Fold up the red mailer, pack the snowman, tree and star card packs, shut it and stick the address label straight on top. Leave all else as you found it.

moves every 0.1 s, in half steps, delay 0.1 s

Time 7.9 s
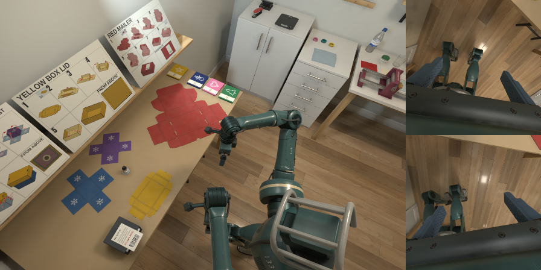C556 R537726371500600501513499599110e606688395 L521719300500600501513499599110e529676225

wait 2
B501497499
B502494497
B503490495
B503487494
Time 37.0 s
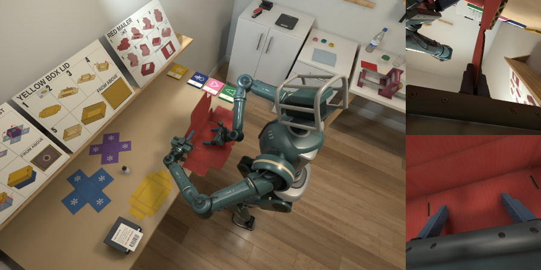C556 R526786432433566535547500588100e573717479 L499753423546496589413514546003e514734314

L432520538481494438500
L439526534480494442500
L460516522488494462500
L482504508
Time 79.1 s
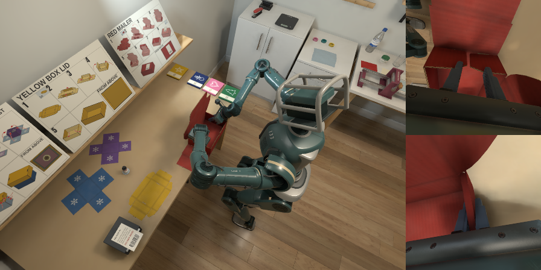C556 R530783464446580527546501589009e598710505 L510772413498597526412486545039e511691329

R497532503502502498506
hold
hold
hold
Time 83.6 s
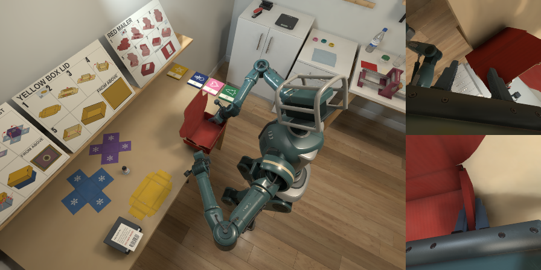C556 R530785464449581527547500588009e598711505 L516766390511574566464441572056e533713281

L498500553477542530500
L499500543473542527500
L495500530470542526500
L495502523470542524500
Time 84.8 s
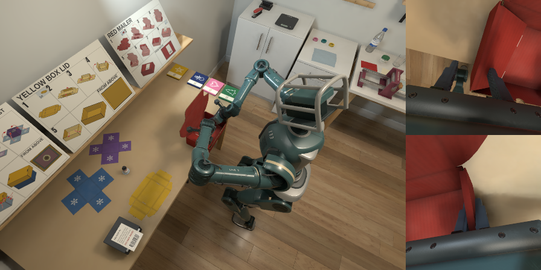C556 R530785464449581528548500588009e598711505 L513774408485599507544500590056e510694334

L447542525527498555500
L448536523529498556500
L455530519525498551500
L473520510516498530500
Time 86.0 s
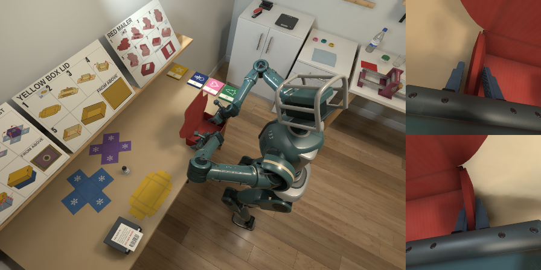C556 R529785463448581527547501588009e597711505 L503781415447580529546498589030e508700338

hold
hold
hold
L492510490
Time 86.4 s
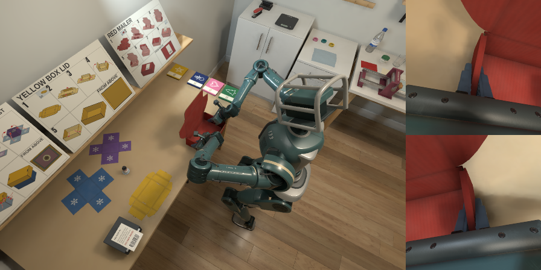C556 R529785463448581527547501588009e597711504 L503781415446579529546499589009e508700338

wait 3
L492512492
L492520492
L492528492
L492534492
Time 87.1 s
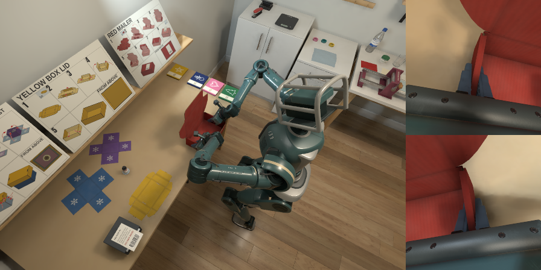C556 R529785463448581527547501588009e597711504 L503781415446579529546499589008e508700338

L492540490
L492542490
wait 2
R499516512 L490536492
R493510513503496503500 L487530493
R486502515503494505500 L485522495
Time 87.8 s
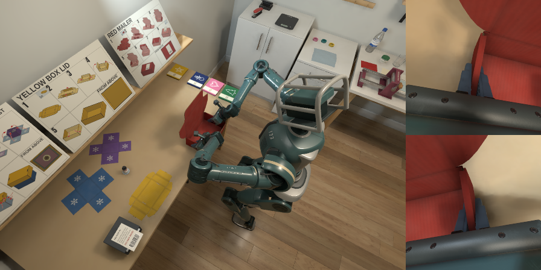C556 R529785463448581527547501588009e597711504 L503781415446579529547500589008e508700338

R480498516503494505500 L480518498498494500500
R469496522503498503500 L462516506498498500500
R457496527503502503500 L445516516498500500500e500500510
R452498532503504505500 L436518522496502499500
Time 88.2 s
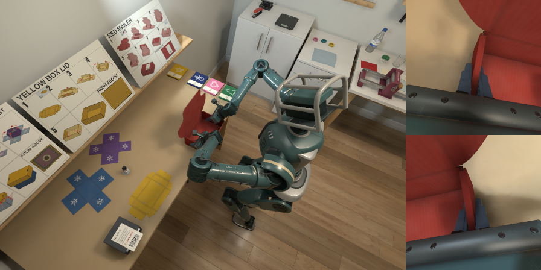C556 R525784466448581526545500589009e597710504 L500781417446579528546499589008e508700339

R454500531501504504500 L438520521496502499500
R469506522 L457526509
R485516511 L476534499
R494522507 L485542493
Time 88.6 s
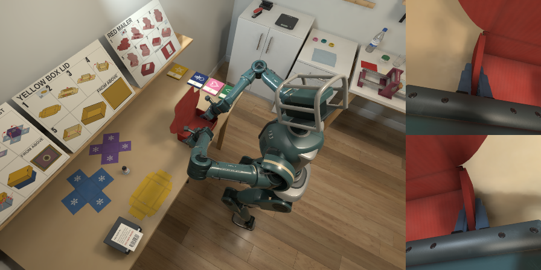C556 R516785471449581528548500588009e594711502 L489780423447579530549499587008e508700341

R494528509 L485550495498498498500
L485552495
hold
hold
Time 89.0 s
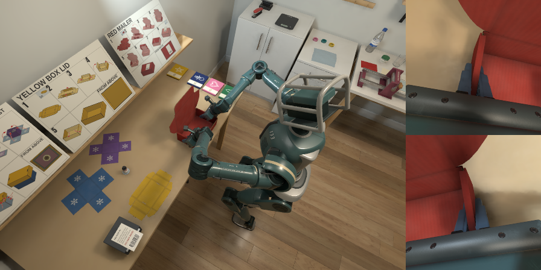C556 R516785471448581528548501588009e594711502 L489780423447579530549500587008e508700342

R494530507503500503510 L485552493498498498510
R494530509503500503506 L483552494498498498506
hold
R494526507 L489528495
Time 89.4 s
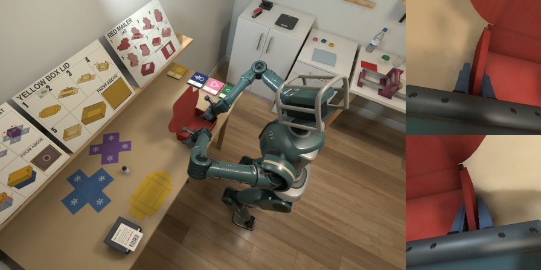C556 R516785471449581528548501588015e594711502 L489783423448580529549499587014e508702342

hold
hold
L489528495
hold
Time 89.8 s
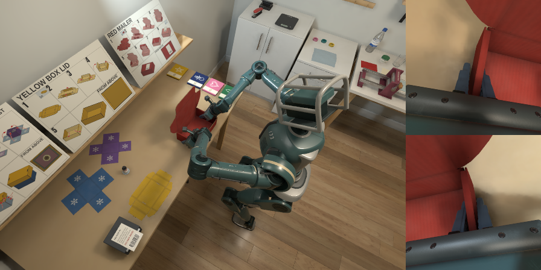C556 R515785471448581528548500588015e594711502 L489783423448580529549499587014e508702342

hold
hold
R495528513511500498540 L484530496492498508540
R496530518520500494540 L479530495483498513540
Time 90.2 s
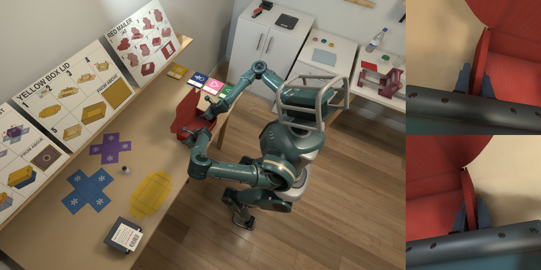C556 R516785471448581528548500588015e594711502 L489783422448580529549500587016e508702342

R493530521525502491540 L474532496480500514539
R493528521523502491540 L473530500483500513500
R499506512513500497540 L486510497
R503478503502500502540 L495482497500498502500
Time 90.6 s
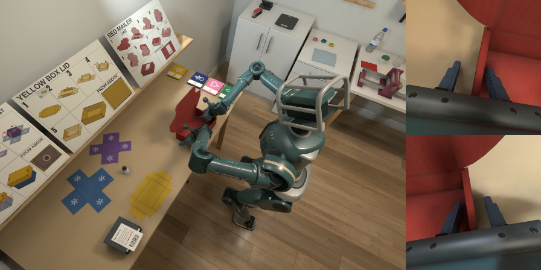C556 R516785473455580539548485587047e589710499 L486783422443580519549515586052e509700348

R519450488488502499540 L514456491504496491500
R537428471479502493540 L538434484506496481500
R547424463472504490540 L552428479504498472500
R549424464469508491500e543458520 L553430475503494468500e513454450
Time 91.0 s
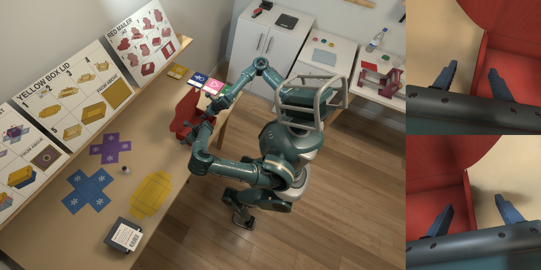C556 R522772469459587528549495587087e596702503 L493771419453586520549507587060e510692340

R549418474470522504500e549460521 L549424474502484472500
R549416493474538517500 L542418466501474476500
R545440535478548524500 L530434439501464478500
R543466573478550526500 L519456408500458480500
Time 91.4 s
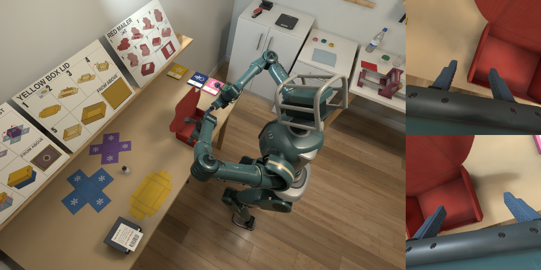C556 R531756467457588521564513575109e604697507 L501756414465592516537498593060e513685334

R542484596480550526500 L511476388500456480500
R543492602480548524500 L507488379500458482500e526510393
R540494603480548524500 L503494376500458482500e533520391
R536494604480548524500 L505494376500458482500e539530392
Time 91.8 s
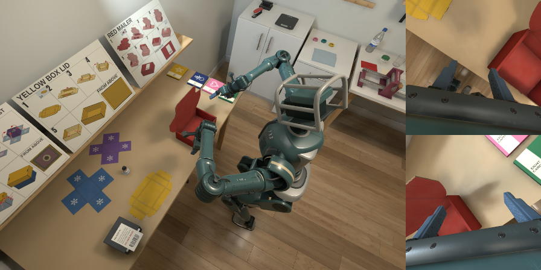C556 R541753490449582526583539539109e631702516 L503751387476597507503494600060e519686308

R523494606480550526500 L506494374499458479500e544544393
R508496608480552526500 L506494374499458479500e551550399
R485498611477556528500 L504494374498456481500
R464498613477556530500 L505494376498456481500
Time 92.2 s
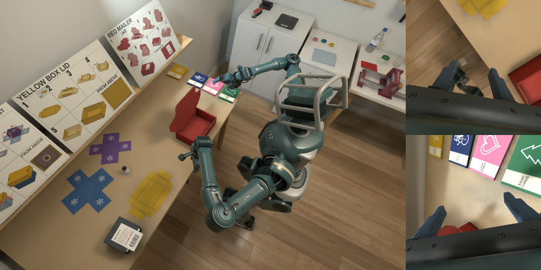C556 R544752510446577533583556505109e643706517 L504749364487599502476495597060e527693292

R446502613479556530500 L505494376500456482500
R432506612479554528500e445500500 L505494384500460482500
R424514602483542523500 L504498427499476487500
R422526591488532516500 L502502472
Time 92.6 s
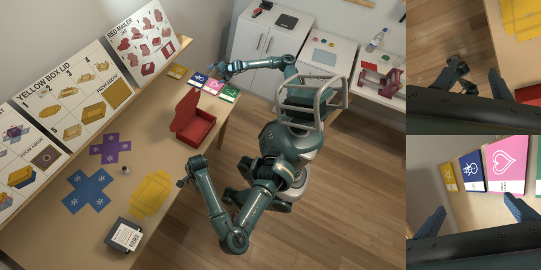C556 R532753534446572543563569464109e637708517 L505747340499600501449498586060e540709276

R423540579493520511500
R424546567497508505500 L500502500
R425550561500502502500
R430550554 L500500500500498500500
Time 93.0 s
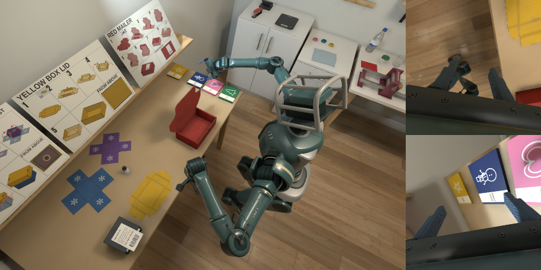C556 R516761551447571546554570453109e620711515 L505747339500600500448500586060e541711275

R454534533
hold
hold
hold
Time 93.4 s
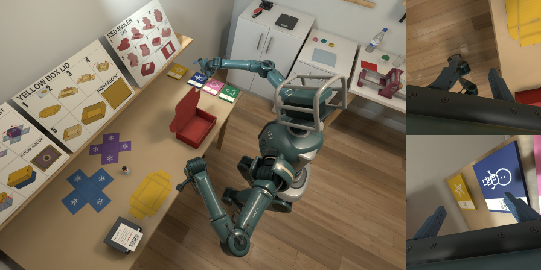C556 R508766557447571546553570453109e608716511 L505747339500600500448500585060e541711275

hold
hold
L500500498
hold
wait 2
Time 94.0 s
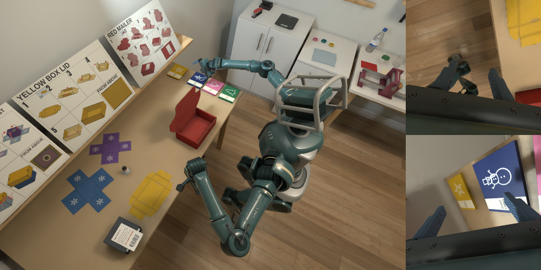C556 R508766557447571546553571454109e608716511 L505747338500600500448500585060e541711274

R492524508
R484546515
R487548511
R495532503
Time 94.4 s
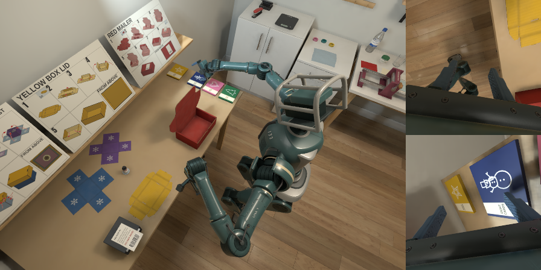C556 R506773559447571546554570454109e605718509 L505747338500600500448500585060e541711274

R500514500
hold
hold
R491510484
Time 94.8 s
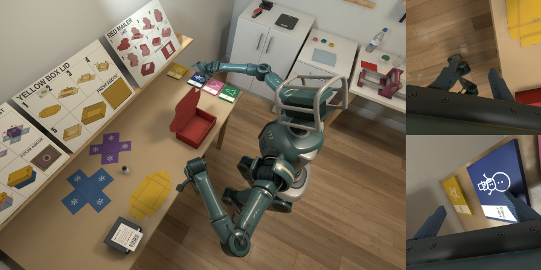C556 R506774559447571546553571454109e604720509 L505747338500600500448500585060e541711274

R481512467498500498500
R469512448497500495500
R463512438495500495500
R458512429
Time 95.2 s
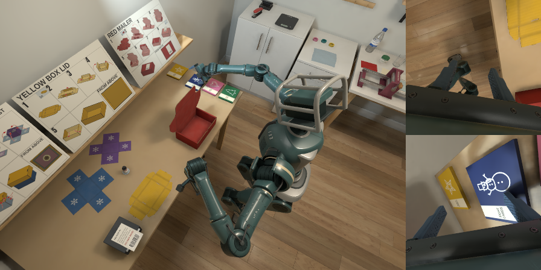C556 R502775552448572546555569453109e601720507 L505747338500600500448500585060e541711274

R459512427497500495500
R459512427495500495500
R460512432495500495500e460494468
R460512432497500497500
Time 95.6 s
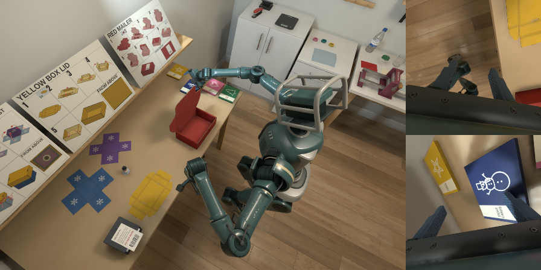C556 R493775537450575543557566450109e594720502 L505747338500600500448500585060e541711274

R469512438497500497500
R502512445497500495500
R539512453497500495500
R561512458497500495500
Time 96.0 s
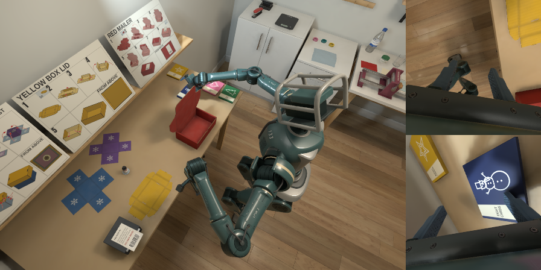C556 R492776523453578541559562449109e591717500 L505747338500600500448500585060e541710274

R563512459
R561512456497500495500
R561512456497500495500
R563514457497500495500
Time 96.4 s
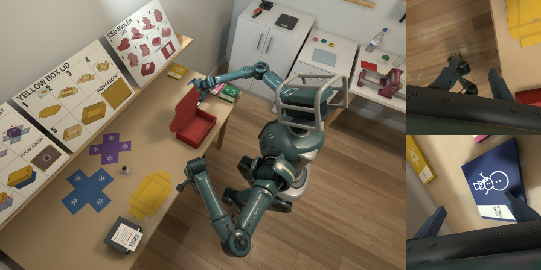C556 R503776515455580539561560448109e598715506 L505747338500600500448500585060e541710274

R563514457497500495500
R563514457497500495500
R563514457497500495500
R563514459497500495500e530494513 Le500502500
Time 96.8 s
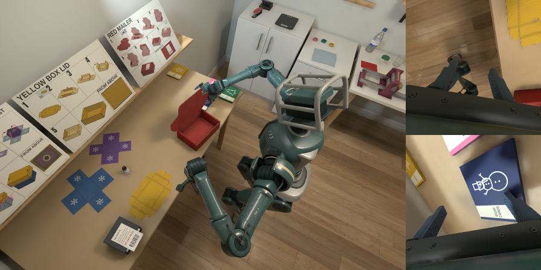C556 R516777505457582537562557446109e607714510 L505747338500600500448500585060e541710274

R560514460497500495500
R551514466497502495500
R541510474497500493500
R526492485491488484500
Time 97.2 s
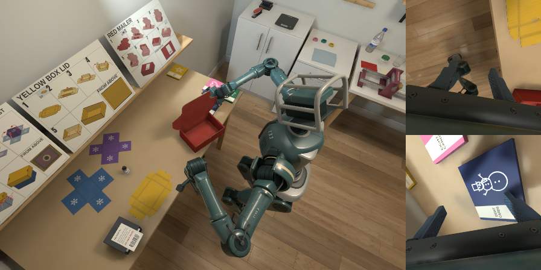C556 R528777496460585534564552444109e613713513 L505747338500600500448500585060e541710274

R519474490484478472500
R528474477477470466500
R541492464473468463500
R532502474483480476500
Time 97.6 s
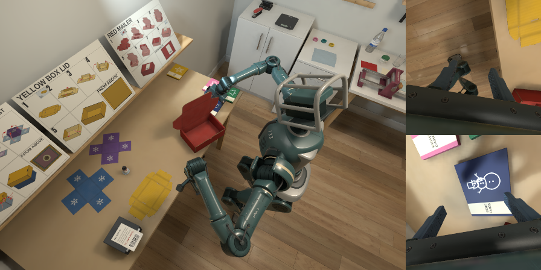C556 R533774493474595517582531451109e614710513 L505747338500600500448500585060e541710274

R512500490
hold
R500500500500500500500
R500506502
R499532504500504500500
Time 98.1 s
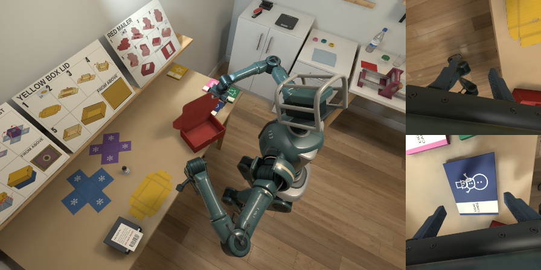C556 R536774491480597510586523455109e615709513 L505747338500600500448500585060e541710274

R501558506500506500500
R499554506
R495534505
R490516506499500496500
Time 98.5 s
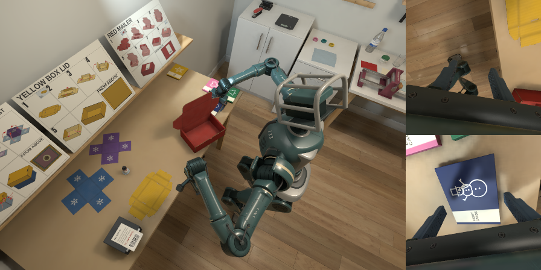C556 R536783492480597511585522452109e614713513 L505747338500600500448500585060e541710274

R486508507495500493500
R486506507494500488500
R490508506491500486500e472498488 Le500502500
R491510502491500486500
